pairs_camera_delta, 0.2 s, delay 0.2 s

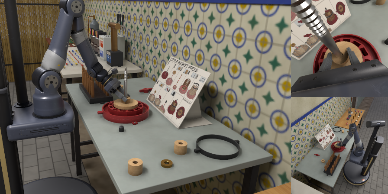R -104 4 1468, 74 67 7, -20 32 -93, 47. Base. Camera 587, 3 -94 -33

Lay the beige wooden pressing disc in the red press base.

position x=+0 y=+27 z=+9 rotation rx=+0.2 ry=+0.0 rz=+0.0 grip=-8 | base forward=+0 left=+0 turn_left=+0.0
